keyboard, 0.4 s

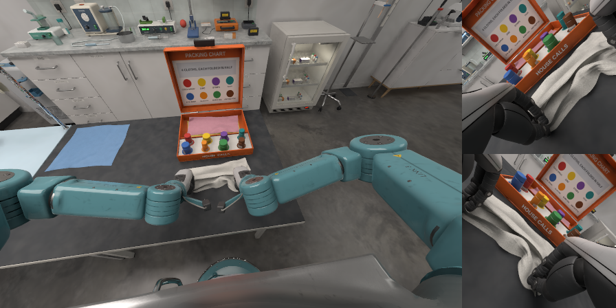R 30 508 245, -1 100 4, -14 -4 99, 0, tips 13 47 121, 21 48 125, 4 51 123. L -142 507 236, -1 100 6, 13 6 -99, 0, tips 16 -44 124, 22 -58 124, 4 -51 124. Base. Head -8 52. Camera 522, 0 79 62, 100 0 0

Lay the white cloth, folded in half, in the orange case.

R> d3 r18 w8 k1 L> a1 r17 w3 k2
